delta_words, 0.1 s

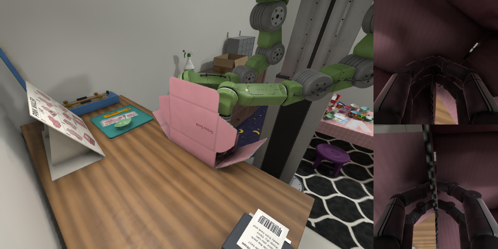R -29 486 702, -13 98 -17, 71 -3 -71, 0, tips 18 -7 144, 18 7 143, -18 6 143, -18 -8 144. L 124 487 545, -7 99 -8, 96 5 -27, 0, tips 18 5 146, 18 -6 146, -18 -9 145, -18 5 145. Base. Camera 1287, 0 54 84, 100 1 0

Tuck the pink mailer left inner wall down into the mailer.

R left 1 down 4 near 1 tipaway 0t500507496i500486493m500488494r500515493 L left 1 down 2 near 1 tipaway 0t500490495i500516492m500515494r500486494 B500500500
